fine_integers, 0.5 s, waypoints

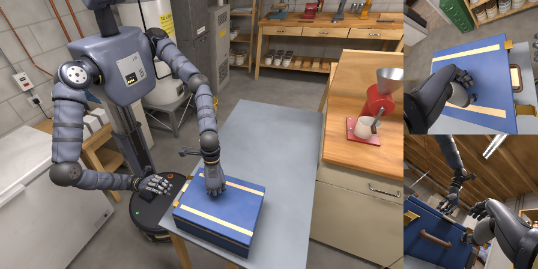R 409 -225 129, 95 9 -28, 28 3 96, 49, tips 15 15 124, 21 79 125, 4 79 125, -13 79 122, -28 82 109. L 558 -130 140, -20 26 -95, -58 74 33, 20, tips 15 -29 124, 21 -63 125, 4 -65 125, -13 -65 122, -28 -67 109. Base. Camera 856 -552 854, -46 62 -64, 84 53 -9
40900,-22496,12871,13596,15004,11203,4882,1489,1504,12402,2102,7874,12544,390,7899,12516,-1268,7928,12171,-2792,8169,10928,55753,-12997,13971,9755,-28375,-4789,2023,1473,-2898,12432,2097,-6344,12489,392,-6497,12528,-1284,-6498,12191,-2772,-6737,10918,0,0,0

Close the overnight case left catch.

40105,-18747,11748,13826,15229,11020,6145,1497,873,12400,2104,8567,12544,387,8562,12514,-1271,8618,12171,-2790,8830,10925,55165,-12609,12058,9642,-28197,-5239,3593,1487,-2890,12434,2397,-8945,12789,388,-6961,12734,-1286,-6491,12193,-2735,-6761,10915,0,0,0
